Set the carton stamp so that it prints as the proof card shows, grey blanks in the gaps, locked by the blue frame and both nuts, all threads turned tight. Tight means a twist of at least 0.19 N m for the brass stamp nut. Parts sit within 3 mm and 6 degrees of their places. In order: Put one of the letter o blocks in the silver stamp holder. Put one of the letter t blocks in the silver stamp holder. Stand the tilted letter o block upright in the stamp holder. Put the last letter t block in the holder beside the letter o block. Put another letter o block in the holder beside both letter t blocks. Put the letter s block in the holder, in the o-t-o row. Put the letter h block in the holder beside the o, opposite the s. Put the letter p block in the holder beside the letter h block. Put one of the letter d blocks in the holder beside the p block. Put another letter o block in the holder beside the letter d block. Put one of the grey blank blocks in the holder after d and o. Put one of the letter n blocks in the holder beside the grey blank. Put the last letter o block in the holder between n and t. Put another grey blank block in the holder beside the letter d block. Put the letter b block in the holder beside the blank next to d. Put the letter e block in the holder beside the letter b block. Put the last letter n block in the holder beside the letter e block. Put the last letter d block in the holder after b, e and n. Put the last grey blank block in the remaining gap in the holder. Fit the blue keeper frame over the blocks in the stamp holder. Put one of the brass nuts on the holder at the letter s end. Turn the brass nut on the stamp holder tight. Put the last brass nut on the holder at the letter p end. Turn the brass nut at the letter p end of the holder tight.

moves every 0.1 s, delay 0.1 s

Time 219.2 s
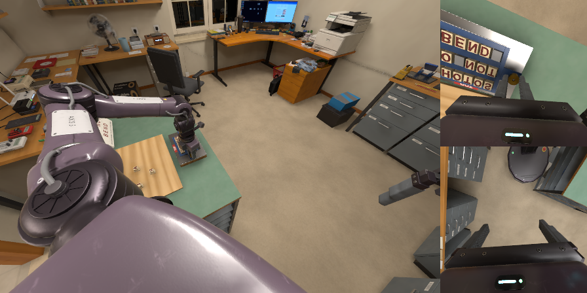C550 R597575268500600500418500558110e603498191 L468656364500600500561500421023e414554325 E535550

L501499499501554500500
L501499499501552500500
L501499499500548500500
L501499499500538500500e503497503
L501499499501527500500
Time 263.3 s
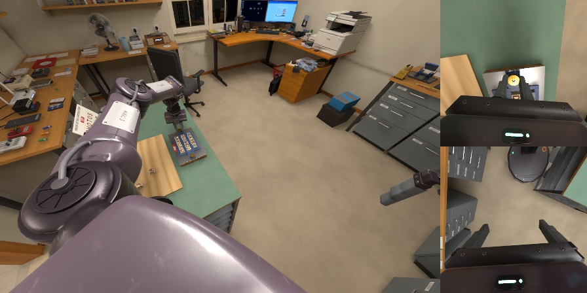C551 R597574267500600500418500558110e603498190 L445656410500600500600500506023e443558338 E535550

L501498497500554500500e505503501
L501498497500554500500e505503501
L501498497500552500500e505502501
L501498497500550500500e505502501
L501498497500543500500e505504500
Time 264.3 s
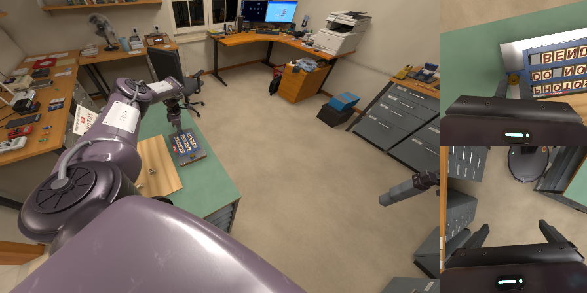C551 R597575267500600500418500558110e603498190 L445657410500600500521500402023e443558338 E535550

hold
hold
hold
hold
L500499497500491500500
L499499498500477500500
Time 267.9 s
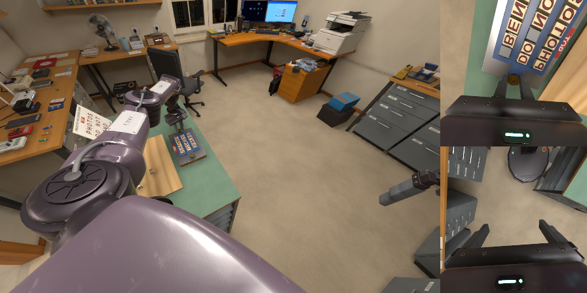C550 R597575267500600500418500558110e603498191 L444657410500600500428500431025e447566339 E535550

L501498497500509500500
L501498497500523500500
L501498497500536500500
L501498497500546500500e499494501
L501498497500552500500
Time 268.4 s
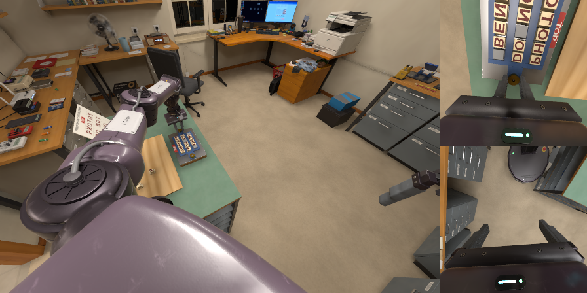C550 R597575267500600500418500558110e603498191 L445657410500600500406500465024e445564339 E535550

L501498497500554500500
L501498497500553500500
L501498497500553500500
L501498497500553500500
L501498497500553500500
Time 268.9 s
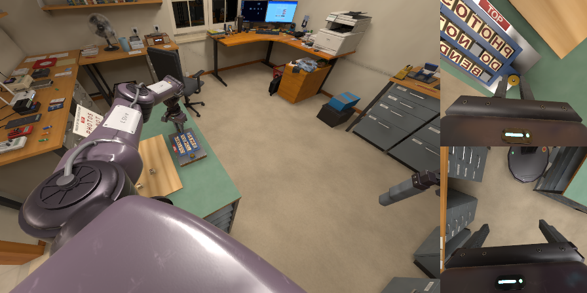C550 R597575267500600500418500558110e603498191 L445657410500600500421500561024e443561339 E535550

L501498497500554500500
L501499497500554500500
L501499497500553500500e505502500
L501498497500553500500e505505500
L501498497500553500500
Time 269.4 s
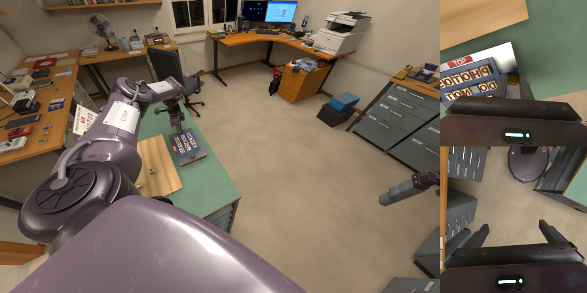C550 R597575267500600500418500558110e603498191 L445657410500600500510500600024e443559339 E535550

L501498497500553500500e505502501
L501499497500554500500e506504501
L501499497500554500500e506504501
L501499497500553500500e505502501
L501498497500553500500e504502501
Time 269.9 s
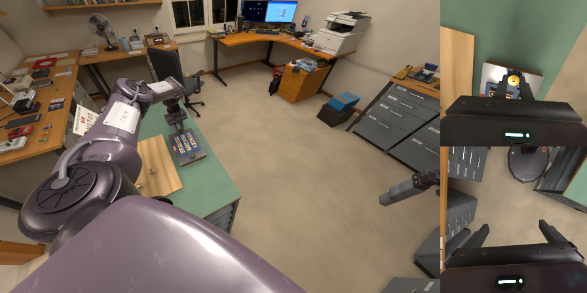C550 R597575267500600500418500558110e603498191 L445657410500600500585500553024e443559339 E535550

L501498497500554500500e504502500
L501499497500554500500e505503500
L501499497500553500500e505502501
L501499497500553500500e505503500
L501499497500552500500e504502500
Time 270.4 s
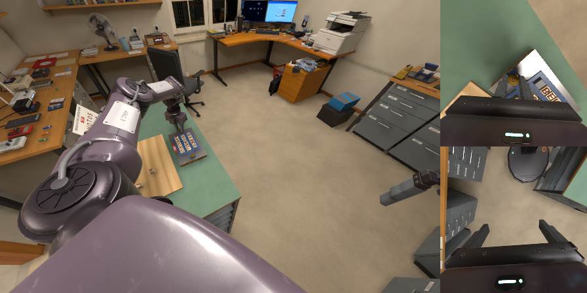C550 R597574267500600500418500558110e603498191 L445656410500600500585500447024e443558339 E535550

L501499497500550500500e504502500
L501498497500543500500e504503500
L501498497501532500500
L501498497501519500500e503504500
hold
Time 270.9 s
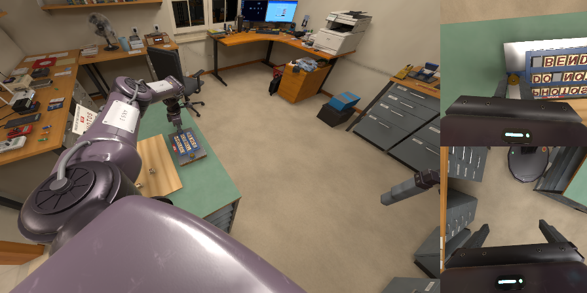C551 R597574267500600500418500558110e603497190 L445656410500600500524500403024e443558338 E535550

L501498497500501499500
hold
hold
L501498497500500500510
L501498497500499500509
hold
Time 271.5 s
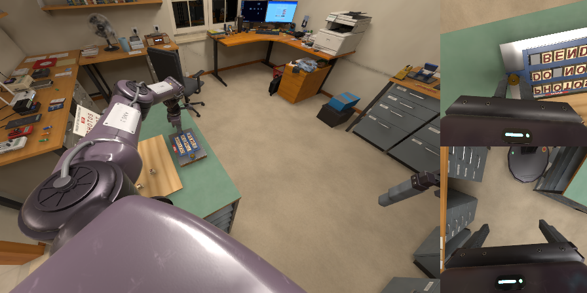C551 R597575267500600500418500558110e603498191 L445657410500600500521500402024e443560339 E535550

hold
hold
L499499497500491500500
L499499497500478500500
L499499498500464500500
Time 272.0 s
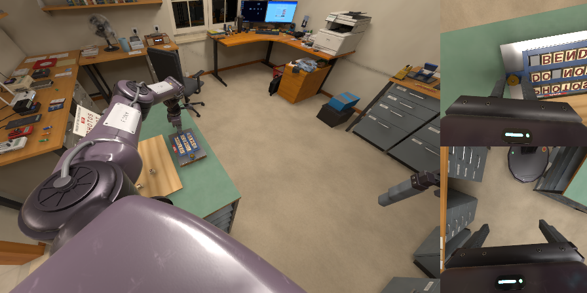C550 R597575267500600500418500558110e603498191 L445657410500600500527500404033e443560339 E535550

L500499498500453500500
L501498497500448500500
L500498497500447500500
L500499497500447500500
L500499497500447501500e508506500
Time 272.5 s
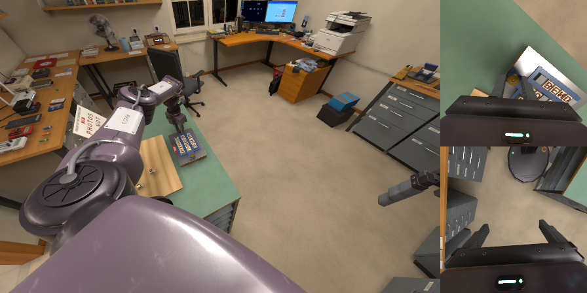C550 R597575267500600500418500558110e603498191 L444657410501600500594499467033e446565339 E535550

L500498497500447501500
L500497497500447500500e505502500
L500498496500447500500
L501499497500447500500e503501500
L501499497500446500500
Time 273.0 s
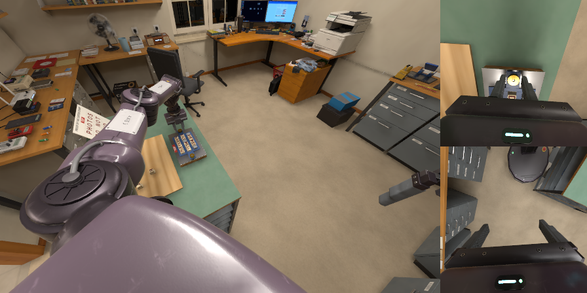C550 R597575267500600500418500558110e603498191 L445657410500600500578500562033e447565339 E535550

L500498496500446500500
L500498496500447500500e501499500
L500499496500447500500e500498500
L501498497500447500500e504500500
L500499496500446500500
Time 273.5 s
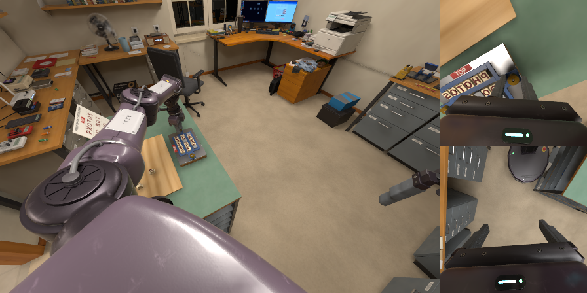C550 R597575267500600500418500558110e603498191 L445657410500600500489500599033e446565339 E535550

L501498496500447500500e502501501
L500498496500447500500e503501501
L500498497500447500500e506501501
L500499496500446500500e504502502
L501498497500446500500e504501501
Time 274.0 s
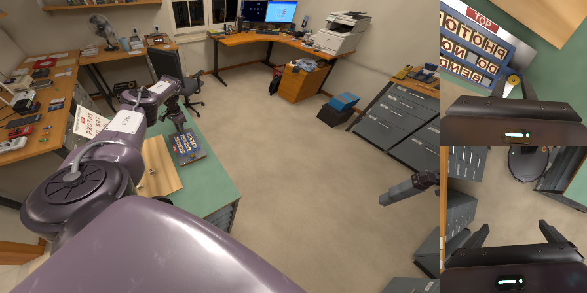C550 R597575267500600500418500558110e603498191 L445657410500600500410500543033e446566339 E535550

L500499497500447500500
L501498497500448500500e505500501
L501499496500449500500
L500498497500457500500e502499500
L500499496500469500478
